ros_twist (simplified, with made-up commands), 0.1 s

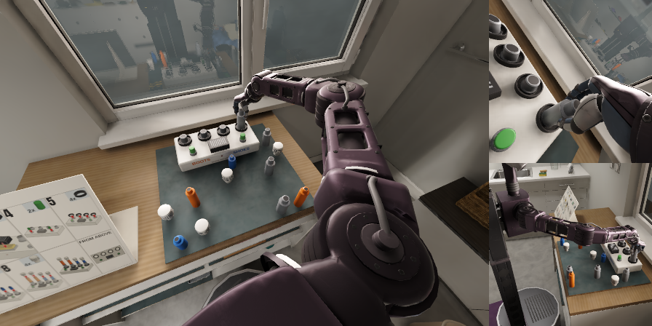R 628 -413 137, 2 0 -100, 100 7 2, 28, tips 13 16 104, 19 57 105, 6 56 104, -8 36 47, -18 35 43. Base. Head -37 51. Camera 132 -57 594, 49 -37 -79, -60 -80 0

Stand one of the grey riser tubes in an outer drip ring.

twist: {linear: {x: 0.003, y: 0.004, z: 0.011}, angular: {x: 0.00, y: 0.00, z: 0.00}}
gripper: {position: 0.014}
thumb: {thumb_x: -0.010, thumb_y: -0.115, thumb_z: 0.025}
index: {index_x: 0.006, index_y: 0.066, index_z: 0.015}
middle: {middle_x: 0.004, middle_y: 0.050, middle_z: 0.015}
ring: {ring_x: 0.000, ring_y: 0.000, ring_z: 0.000}
little: {little_x: 0.000, little_y: 0.000, little_z: 0.000}
cmd_vel: {linear: {x: 0.000, y: 0.000}, angular: {z: 0.00}}
head: {pan: 0.00, tilt: 0.00}
